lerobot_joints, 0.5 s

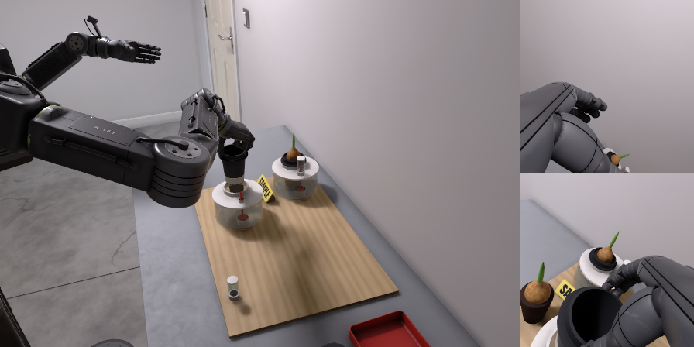R joints 61 50 -74 109 39 -64 79, 561 -163 220, 5 25 -97, 98 -17 1, 60, tips 12 2 105, 20 74 106, 5 74 105, -9 36 47, -18 35 43. L joints 11 49 2 119 79 -43 83, 528 218 418, 27 -96 -3, -93 -27 27, 81, tips 13 10 103, 18 -89 104, 3 -89 105, -11 -90 102, -24 -88 86. Torso joints 896. Base. Camera 22 -961 746, 52 67 -53, 77 -63 -4
{"right_j1.pos": 61.1, "right_j2.pos": 50.2, "right_j3.pos": -73.6, "right_j4.pos": 108.6, "right_j5.pos": 39.1, "right_j6.pos": -63.6, "right_j7.pos": 78.5, "right_grip.pos": 74, "right_thumb_x.pos": 12.1, "right_thumb_y.pos": 1.7, "right_thumb_z.pos": 105.1, "right_index_x.pos": 19.8, "right_index_y.pos": 74.3, "right_index_z.pos": 105.6, "right_middle_x.pos": 5.0, "right_middle_y.pos": 74.0, "right_middle_z.pos": 105.3, "right_ring_x.pos": -8.8, "right_ring_y.pos": 35.6, "right_ring_z.pos": 46.9, "right_little_x.pos": -18.3, "right_little_y.pos": 35.0, "right_little_z.pos": 42.6, "left_j1.pos": 11.2, "left_j2.pos": 48.8, "left_j3.pos": 2.1, "left_j4.pos": 119.2, "left_j5.pos": 79.0, "left_j6.pos": -43.4, "left_j7.pos": 83.0, "left_grip.pos": 100, "left_thumb_x.pos": 12.6, "left_thumb_y.pos": 10.3, "left_thumb_z.pos": 103.3, "left_index_x.pos": 17.8, "left_index_y.pos": -89.0, "left_index_z.pos": 104.3, "left_middle_x.pos": 3.3, "left_middle_y.pos": -89.5, "left_middle_z.pos": 105.3, "left_ring_x.pos": -10.6, "left_ring_y.pos": -90.1, "left_ring_z.pos": 102.1, "left_little_x.pos": -23.7, "left_little_y.pos": -87.9, "left_little_z.pos": 85.7, "t1.pos": 896.2, "forward.pos": 0.0, "left.pos": 0.0, "turn_left.pos": 0.0}

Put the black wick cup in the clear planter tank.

{"right_j1.pos": 54.0, "right_j2.pos": 46.5, "right_j3.pos": -76.3, "right_j4.pos": 101.9, "right_j5.pos": 29.2, "right_j6.pos": -57.9, "right_j7.pos": 80.7, "right_grip.pos": 56, "right_thumb_x.pos": 13.1, "right_thumb_y.pos": 19.1, "right_thumb_z.pos": 105.1, "right_index_x.pos": 19.4, "right_index_y.pos": 65.2, "right_index_z.pos": 105.6, "right_middle_x.pos": 5.1, "right_middle_y.pos": 67.0, "right_middle_z.pos": 104.8, "right_ring_x.pos": -9.0, "right_ring_y.pos": 35.7, "right_ring_z.pos": 46.7, "right_little_x.pos": -17.9, "right_little_y.pos": 35.0, "right_little_z.pos": 42.5, "left_j1.pos": 11.2, "left_j2.pos": 48.8, "left_j3.pos": 2.2, "left_j4.pos": 119.2, "left_j5.pos": 79.0, "left_j6.pos": -43.4, "left_j7.pos": 83.0, "left_grip.pos": 100, "left_thumb_x.pos": 12.6, "left_thumb_y.pos": 10.3, "left_thumb_z.pos": 103.3, "left_index_x.pos": 17.8, "left_index_y.pos": -89.0, "left_index_z.pos": 104.3, "left_middle_x.pos": 3.3, "left_middle_y.pos": -89.5, "left_middle_z.pos": 105.3, "left_ring_x.pos": -10.6, "left_ring_y.pos": -90.1, "left_ring_z.pos": 102.1, "left_little_x.pos": -23.7, "left_little_y.pos": -87.9, "left_little_z.pos": 85.8, "t1.pos": 896.2, "forward.pos": 0.2, "left.pos": 0.0, "turn_left.pos": 0.0}
